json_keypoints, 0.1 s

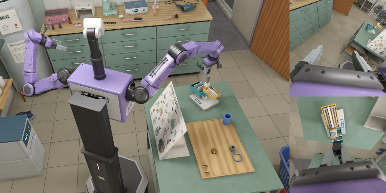R 538 -526 290, 11 14 -98, -79 61 0, 25. L 316 452 419, 61 -50 -62, -57 -82 10, 94. Base. Camera -881 -658 1419, 65 28 -70, 36 -93 -3
{"right": {"points": [525.4, -542.4, 408.2, 556.1, -539.7, 290.0, 520.4, -512.2, 290.0]}, "left": {"points": [242.7, 511.8, 492.8, 283.6, 405.5, 424.6, 348.2, 498.7, 413.1]}, "base": [0.0, 0.0, 0.000]}

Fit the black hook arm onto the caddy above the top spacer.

{"right": {"points": [531.3, -555.6, 397.5, 552.1, -545.1, 279.4, 536.2, -532.9, 279.3]}, "left": {"points": [242.6, 511.9, 492.8, 283.5, 405.5, 424.6, 348.1, 498.8, 413.1]}, "base": [0.1, 0.0, 0.000]}
